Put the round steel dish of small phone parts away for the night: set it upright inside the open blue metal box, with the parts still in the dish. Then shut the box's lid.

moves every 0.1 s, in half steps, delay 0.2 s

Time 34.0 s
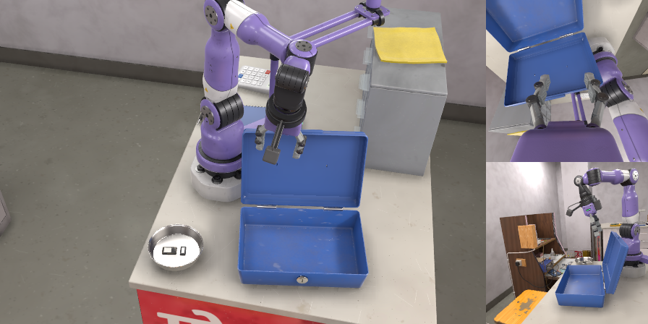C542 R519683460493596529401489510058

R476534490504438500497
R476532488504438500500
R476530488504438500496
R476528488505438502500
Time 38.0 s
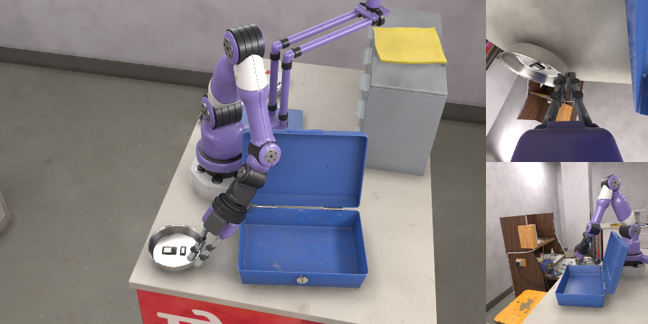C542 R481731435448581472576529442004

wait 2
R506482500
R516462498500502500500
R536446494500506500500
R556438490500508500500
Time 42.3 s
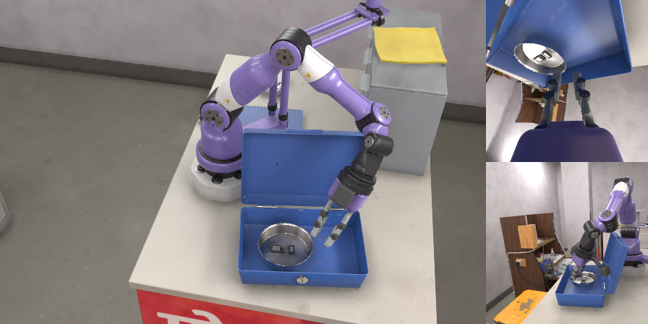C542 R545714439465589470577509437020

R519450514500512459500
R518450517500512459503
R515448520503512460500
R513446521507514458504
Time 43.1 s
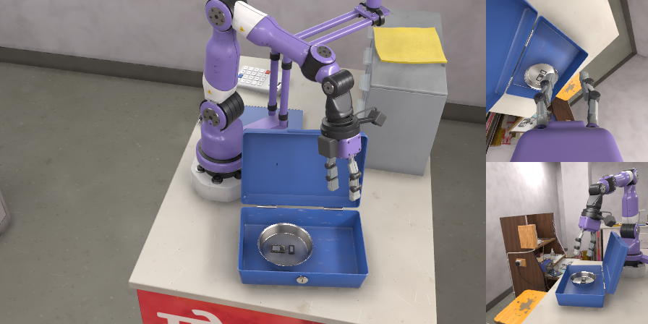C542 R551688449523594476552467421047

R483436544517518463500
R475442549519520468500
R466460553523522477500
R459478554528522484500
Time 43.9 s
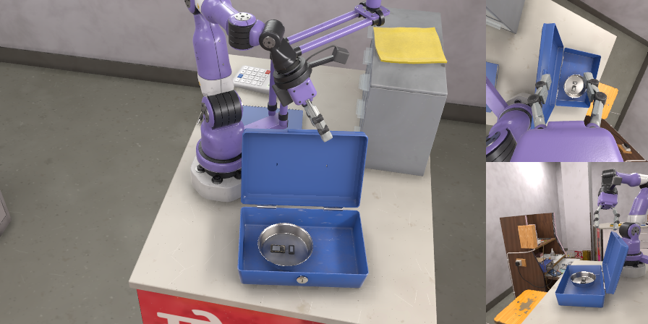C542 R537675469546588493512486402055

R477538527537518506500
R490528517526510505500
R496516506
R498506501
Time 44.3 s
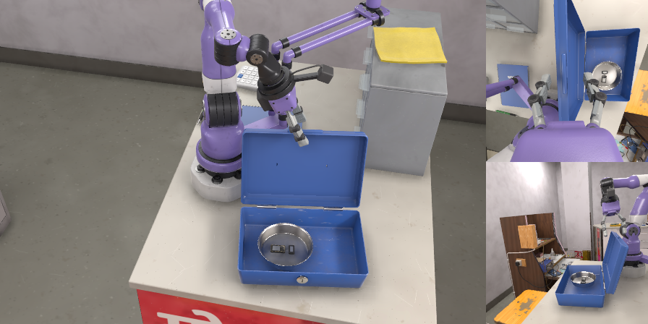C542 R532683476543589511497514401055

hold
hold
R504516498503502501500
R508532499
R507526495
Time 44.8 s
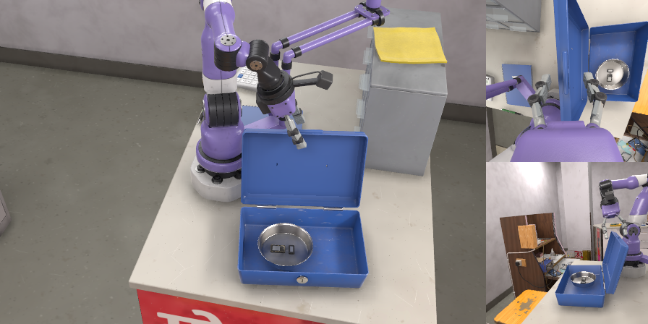C542 R532685476543590512496515401055

R503512486497500499500
R497498477494500500500
R490488472491502499500
R480484463488502498500
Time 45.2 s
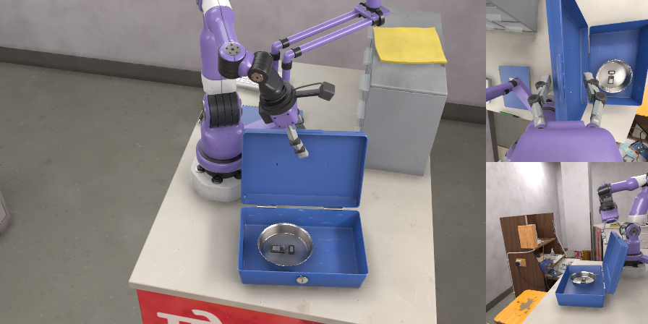C542 R533688474543590512496514401055

R473484455486500497500
R465492452484500498500
R460502450484500498500
R451512455483500496500
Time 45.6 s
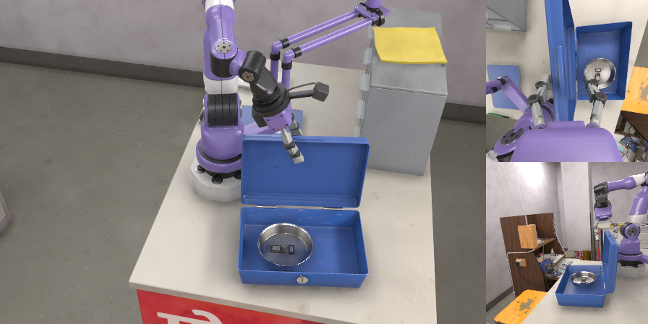C542 R527685463545589502496504400055

R446520464483500496506
R450524462485500495500
R455526460488502496500
R467522466495508498500
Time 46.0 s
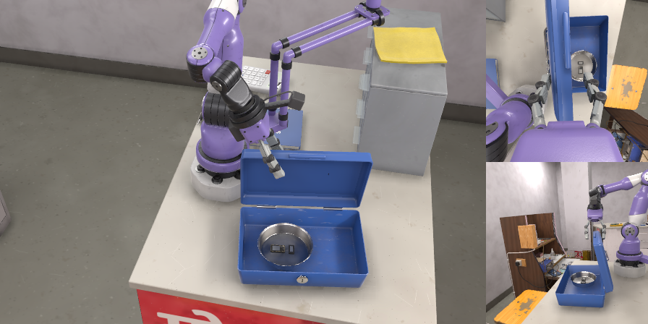C542 R517688455548587493496494400055

R479516474503516497500
R486506482509524496500
R490498487514530497500
R493496488516532496500
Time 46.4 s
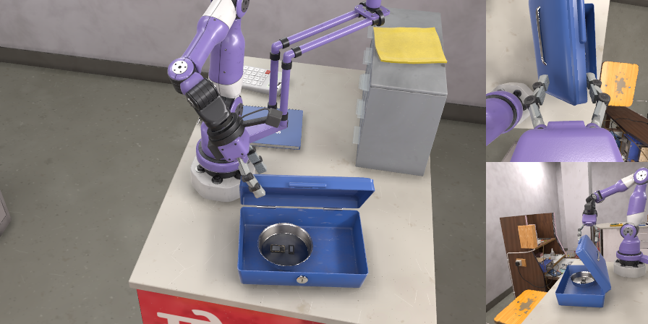C542 R510692448550586487485494401061

R494500490517534493500
R494504490517534493500
R495510489517532493508
R499520481516532491500
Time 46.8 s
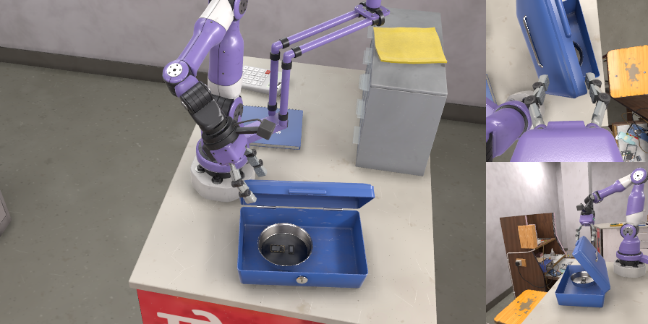C542 R509692445551585485461507408061

R501530476513532490513
R505532474513532490500
R507528475515532489515
R510524476515530489500
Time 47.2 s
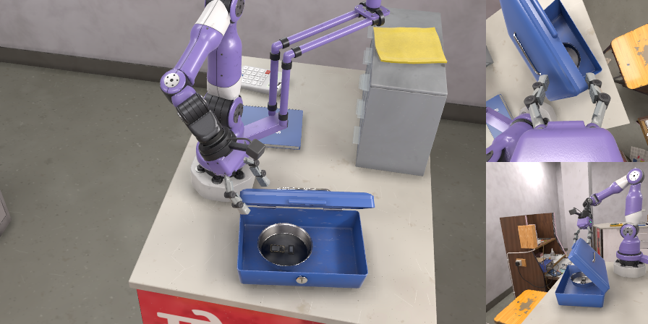C542 R509697441552583483443519420069

R510522476515530489500
R509522479517530489500
R507522480517530489500
R507522480517530489500
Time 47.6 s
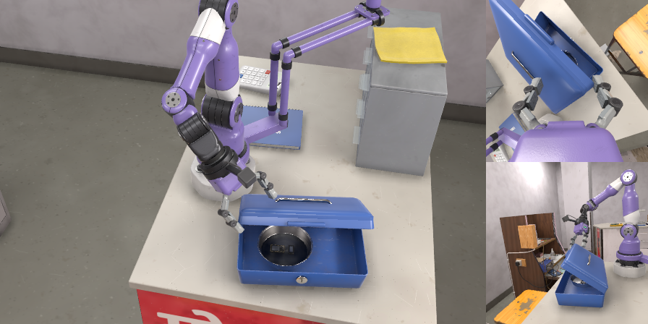C542 R510702435555581480428533438079

R506520482519530488500
R505520485519530488500
R505520485519528488500
R503522486519528488500
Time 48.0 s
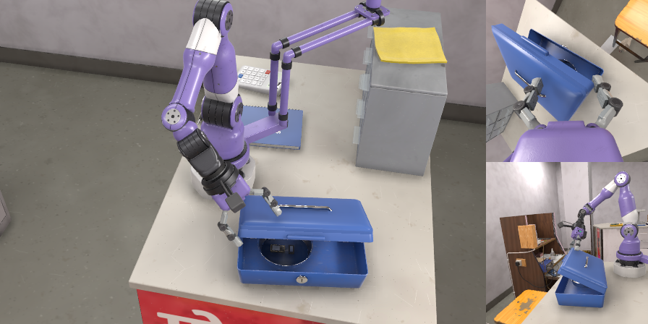C542 R511707431557580478420546462079

R503522486519526488500
R501526487517522489500
R499530487513518488500
R498528490509516490500
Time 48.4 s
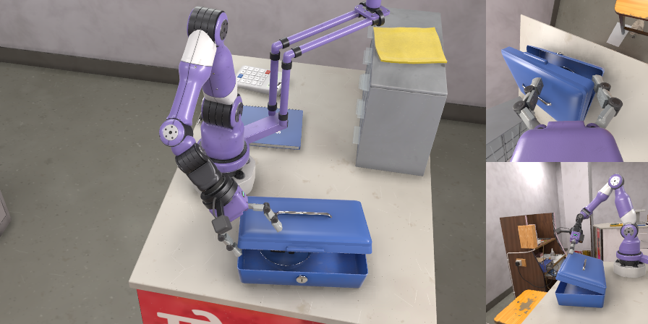C542 R511713427559577478419558488079

R495524493508512492500
R490516498508510494500
R487510499507510495500
R486506502505506496500
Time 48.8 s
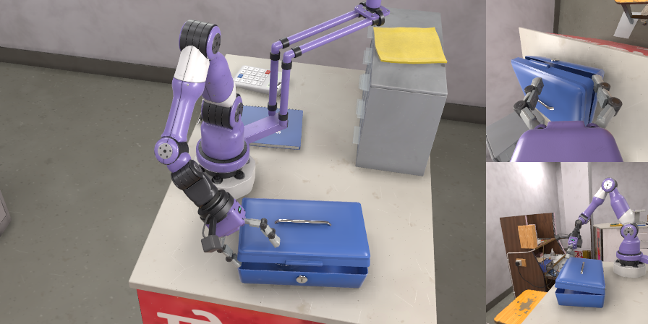C542 R510718425562575477423564500078

R486504502
R489500500
hold
R500500500
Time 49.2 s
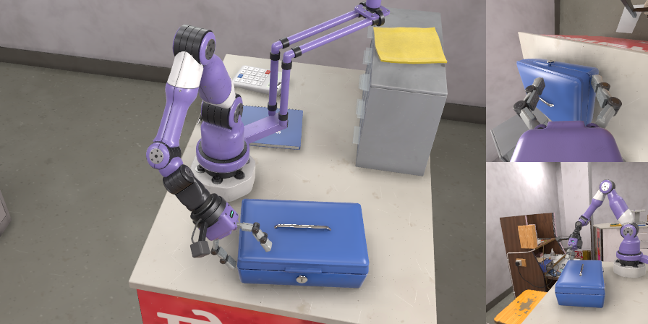C542 R507719425563574477424565503078

hold
R500498500
R496484500
R494466500
R498444501
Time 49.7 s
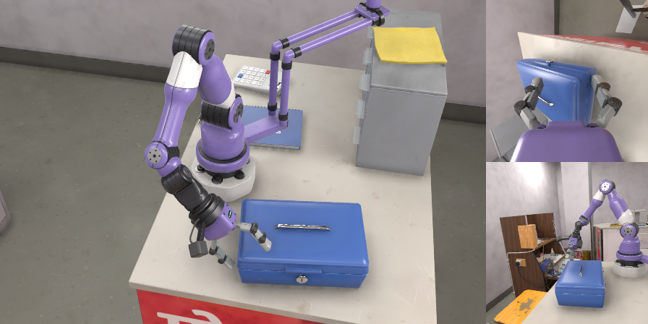C542 R507717425563574477424565503078

R502428499500500500504
R504424498
R504428500
R504444500
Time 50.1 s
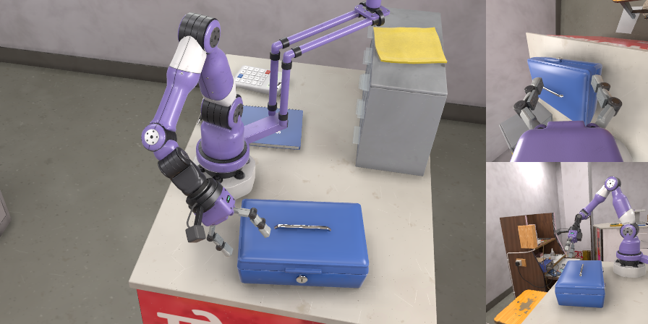C542 R506705425562575477424565504078

R502464499
R502482499
hold
hold
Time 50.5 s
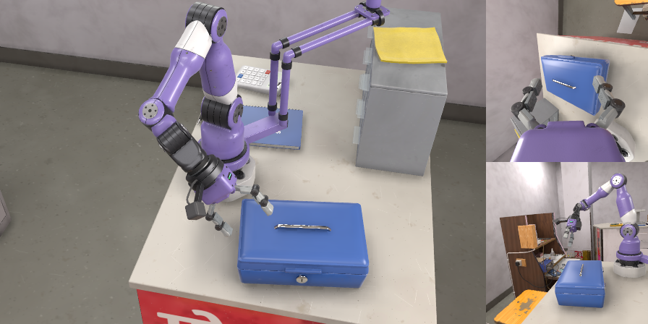C542 R507694425562575477424565504082

hold
hold
hold
hold
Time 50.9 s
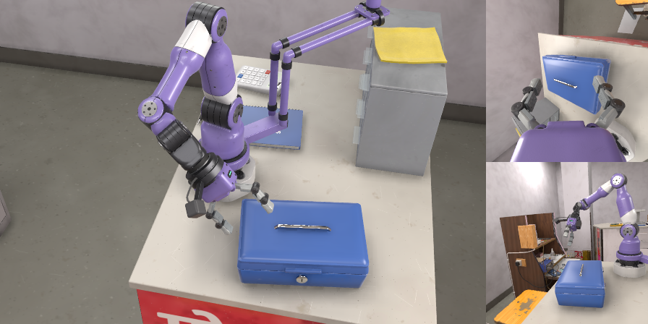C542 R507694425563575477424565503082

hold
hold
hold
hold
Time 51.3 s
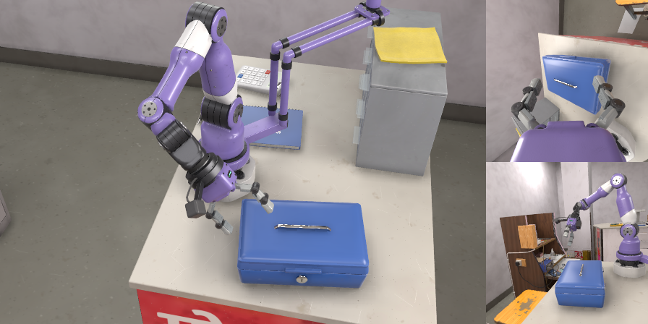C542 R507694425563574477424565503082

done
